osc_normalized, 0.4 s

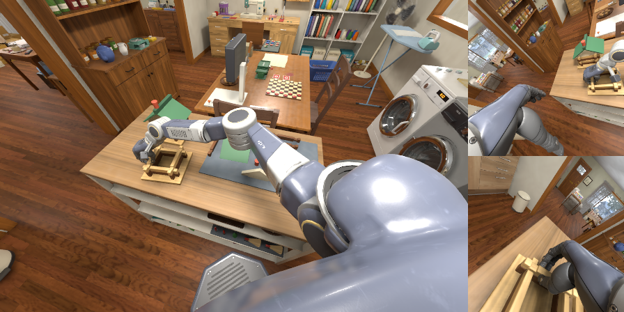R 657 101 80, 5 5 -100, 60 80 7, 11, tips 15 33 124, 24 59 125, 6 60 125, -10 42 56, -22 42 51. L 465 307 427, 0 0 -100, -100 0 0, 96, tips 15 12 123, 21 -106 124, 4 -106 125, -13 -107 122, -28 -104 102. Base. Head -28 51. Camera 101 -34 646, 55 -30 -78, -47 -88 0

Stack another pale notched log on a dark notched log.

[0.000, 0.000, 0.000, 0.000, 0.000, 0.000, 0.77, -0.010, -0.104, 0.028, 0.007, 0.044, 0.016, 0.005, 0.047, 0.021, 0.000, 0.000, 0.000, 0.000, 0.000, 0.000, 0.000, 0.000, 0.000, 0.000, 0.000, 0.000, -1.00, 0.000, 0.000, 0.000, 0.000, 0.000, 0.000, 0.000, 0.000, 0.000, 0.000, 0.000, 0.000, 0.000, 0.000, 0.000, 0.000, 0.000, 0.000, 0.000, 0.000]
